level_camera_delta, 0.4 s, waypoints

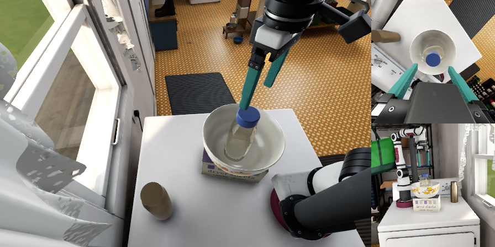R 137 260 269, 0 100 0, 72 0 69, 80. Camera 1539, -4 80 59, 100 5 0

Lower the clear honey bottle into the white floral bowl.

done
